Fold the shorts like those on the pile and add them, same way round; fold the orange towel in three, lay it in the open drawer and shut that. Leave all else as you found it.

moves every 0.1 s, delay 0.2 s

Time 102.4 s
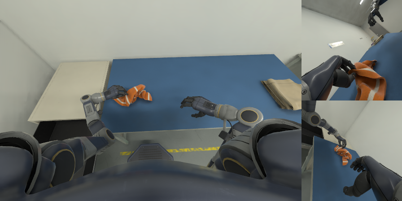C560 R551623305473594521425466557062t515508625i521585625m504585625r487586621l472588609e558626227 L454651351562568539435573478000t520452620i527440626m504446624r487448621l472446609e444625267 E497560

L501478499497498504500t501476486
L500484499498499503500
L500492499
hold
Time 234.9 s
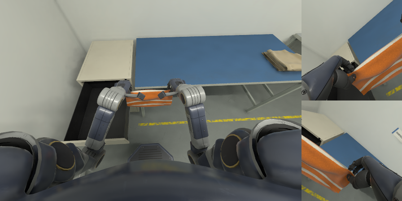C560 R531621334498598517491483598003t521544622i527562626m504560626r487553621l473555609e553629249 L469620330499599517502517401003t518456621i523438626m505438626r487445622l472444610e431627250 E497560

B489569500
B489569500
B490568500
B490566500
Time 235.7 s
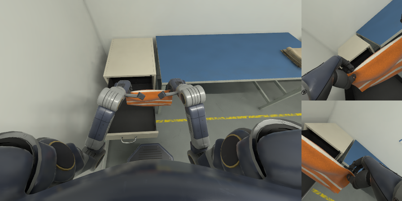C560 R531620334499598517491483598003t521544622i527562626m504560626r487553621l473555609e558629249 L470620331500599517502517401003t518456621i523438626m505438626r487445622l472444610e436627251 E497560

B493544500
B495538500
B495531500
B496523500
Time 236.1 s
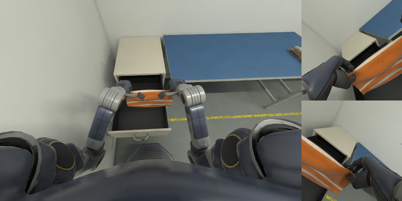C560 R531620334499598518491482598003t521544622i527562626m504560626r487553621l473555609e558629250 L470620331500599517502517401002t518456621i523438626m505438626r487445622l472444610e436627251 E497560

B498515500
B499507500
hold
hold
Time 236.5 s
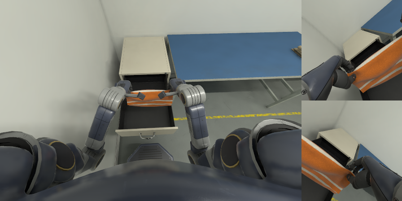C560 R531620335499598517491482598003t521544622i527562626m504560626r487553621l473555609e558629250 L470620331500599517502517401002t518456621i523438626m505438626r487445622l472444610e436627251 E497560

hold
hold
hold
hold
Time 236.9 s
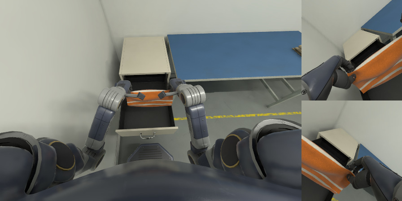C560 R531621334498598517492483598003t521544622i527562626m504560626r487553621l473555609e557629249 L470620331499599517502517401002t518456621i523438626m505438626r487445622l472444610e435627251 E497560

hold
hold
hold
hold
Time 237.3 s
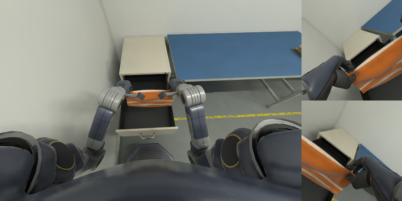C560 R531620334498598517491482598003t521544622i527562626m504560626r487553621l473555609e557629249 L470620331500599517502517401002t518456621i523438626m505438626r487445622l472444610e435627251 E497560

hold
hold
hold
R500501499 L500501499
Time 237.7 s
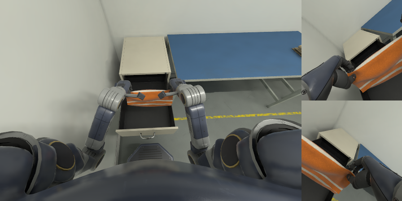C560 R531620334498598517491483598003t521544622i527562626m504560626r487553621l473555609e557629249 L470620331500599517502517401002t518456621i523438626m505438626r487445622l472444610e435627251 E497560

R500505499e500506501 L500505499e500505501
R500511499e501512502 L500510499e499512502
R500516499e501517502 L500516499e498517502
R501520499e500520500 L500520499e500520499
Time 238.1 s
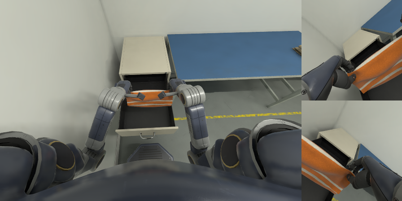C560 R531621334498598517491483598003t521544622i527562626m504560626r487553621l473555609e557628249 L470621331500599517502517401002t518456621i523438626m505438626r487445622l472444610e435627250 E497560

R500524499e498521496 L500524499e504522495
R500525499e497521494 L500525499e505522493
R500522499e499520498 L500522499e502521496
R500519499e500520500 L500520498e500520500
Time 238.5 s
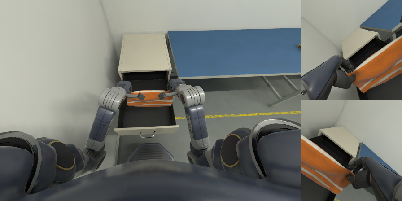C560 R531622334498598517491483598003t521544622i527562626m504560626r487553621l473555609e557628248 L470622331500599517502517401002t518456621i523438626m505438626r487445622l472444610e436627249 E497560

R500519499e500520501 L500520499e500520500
R500520499e500520500 L500520499e501521499
R501519499e500520501 L500519499e499520501
R500519499e500520500 L500519499e499520501
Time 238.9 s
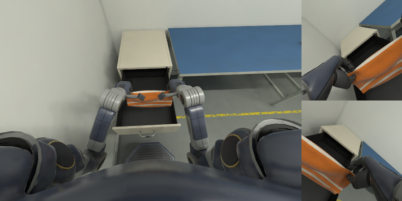C560 R531622334498598517491483598003t521544622i527562626m504560626r487553621l473555609e556629247 L470622331500599517502517401002t518456621i523438626m505438626r487445622l472444610e437628248 E497560

R500518499e501520501 L500519499e499520502
R500519499e501520501 L500519499e499520501
R500520499e500520500 L500519499e500520500
R500520499e500520500 L500520499e500520500
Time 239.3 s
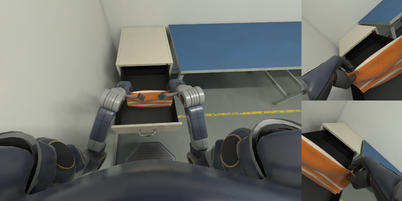C560 R531622334498598517491482598003t521544622i527562626m504560626r487553621l473555609e556628247 L470622331500599517502517401002t518456621i523438626m505438626r487445622l472444610e437627248 E497560

R500519499e500520501 L501519499e499520502
R500519499e500520501 L500519499e499520501
R500519499e501520501 L500519499e499520501
R500520499e500520500 L500520499e500520500
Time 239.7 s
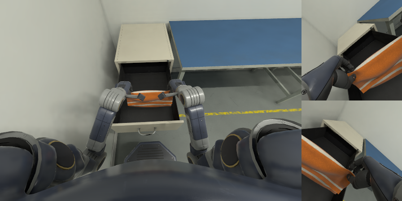C560 R531622334498598517491483598003t521544622i527562626m504560626r487553621l473555609e556628247 L470622331500599517502517401002t518456621i523438626m505438626r487445622l472444610e437627248 E497560

R500518499e500520502 L500519499e499520502
R500516499e502520505 L500516499e497519505
R500512499e504519509 L500512499e494517510
R500507499e502512506 L500507499e495511507
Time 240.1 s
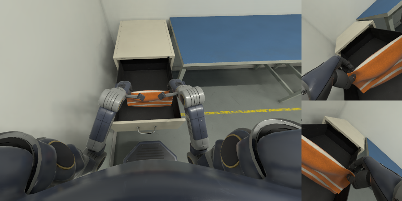C560 R531622334498598517491482598003t521544622i527562626m504560626r487553621l473555609e556628248 L470622331500599517502517401002t518456621i523438626m505438626r487445622l472444610e437627248 E497560

R500502499
hold
hold
hold
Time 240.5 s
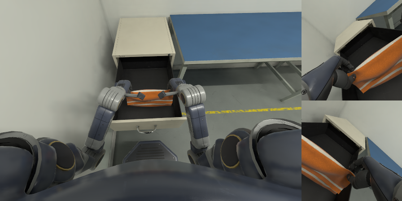C560 R531620334498598518491482598003t521544622i527562626m504560626r487553621l473555609e557629250 L470620330500599517502517402002t518456621i523438626m505438626r487445622l472444610e435627251 E497560

hold
hold
hold
hold
hold
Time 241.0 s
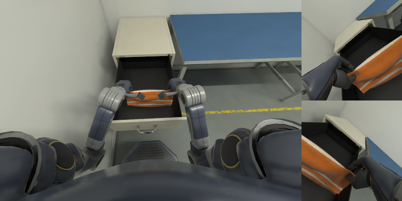C560 R531620334498598517491483598003t521544622i527562626m504560626r487553621l473555609e557629250 L470620331500599517502517401002t518456621i523438626m505438626r487445622l472444610e435627251 E497560

hold
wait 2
R500500499 L500500499
Re498496494 Le505498493
Re495491489 L500500499e510494485
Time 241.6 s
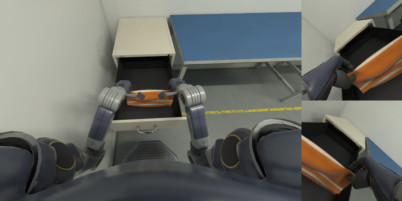C560 R531620334498598517491483598003t521544622i527562626m504560626r487553621l473555609e557629250 L470620331500599517502517401002t518456621i523438626m505438626r487445622l472444610e435627251 E497560

R500500499e493487484 L500500499e516490478
Re492484481 Le521488475
Re491481480 Le524485473
Re491480481 Le525482474
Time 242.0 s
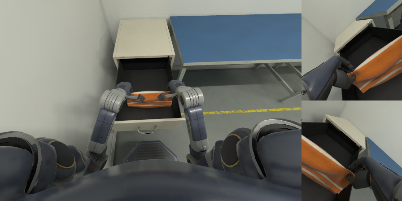C560 R531625334498598517491483598003t521544622i527562626m504560626r487553621l473555609e556630245 L470625330500599517502517401002t518456621i523438626m505438626r487445622l472444610e439629246 E497560

Re492481483 Le524482477
Re493484487 Le520484482
R501499500e495488492 L500499500e514488488
Re497493496 Le507493494
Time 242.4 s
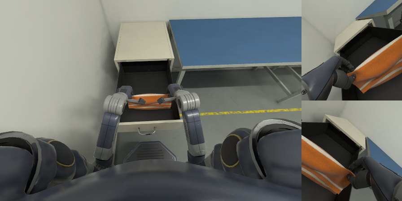C560 R531632334498599517491483598003t521544622i527562626m504560626r487553621l473555609e552629238 L470632331500599517502517401002t518456621i523438626m505438626r487445622l472444610e449630235 E497560

hold
hold
hold
hold
hold
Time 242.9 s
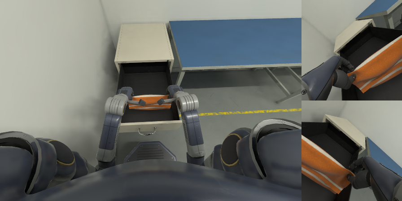C560 R531634335498598517491483598003t521544622i527562626m504560626r487553621l473555609e551628235 L470634331500599517502517401002t518456621i523438626m505438626r487445622l472444610e453628232 E497560

R497502497 L497503498
R494506496 L494506496
R492509496 L493509496
R491510497 L492510497
R491511498 L492512497
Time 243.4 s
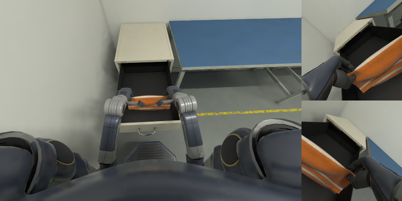C560 R529636334498598517491483598003t521544622i527562626m504560626r487553621l473555609e550628234 L468636330500599517502517401002t518456621i523438626m505438626r487445622l472444610e456628229 E497560

R492512498 L493512498
R494512500 L493513500
R494514502 L494513502
R495514506 L495514506
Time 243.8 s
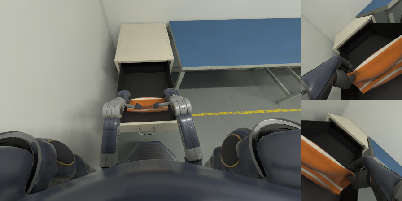C560 R526641333498598517491483598003t521544622i527562626m504560626r487553621l473555609e549627230 L465642329500599517502517401002t518456621i523438626m505438626r487445622l472444610e462626224 E497560

R495514510 L495514510
R496514513 L495514513
R496514514 L496514514
R497513514499500500500 L498513514500499500500
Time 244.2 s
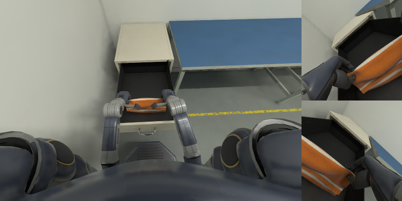C560 R524648337499598517491483598003t521544622i527562626m504560626r487553621l473555609e550627232 L462648333500599517502517401003t518456621i523438626m505438626r487445622l472444610e462626224 E497560

R499513513 L499513513499499500500
R500513513498501500500 L499513513498500500500
R500513513497501500500 L499512513498500500500
R499512513 L499512513498499500500
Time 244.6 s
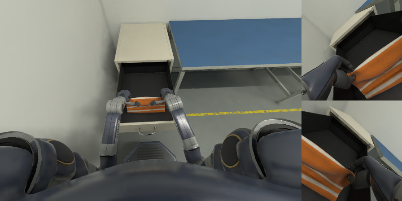C560 R523654342499599516491484598003t521544622i527562626m504560626r487553621l473555609e553628238 L462654338499599516502516401003t518456621i523438626m505438626r487445622l472444610e456628230 E497560

R499511513498500500500 L500511513497499500500
R499510512498500500500 L500510512
R499509511498500500500 L500510512498500500500r500502500
R500509510498501500500 L500509511498500499500
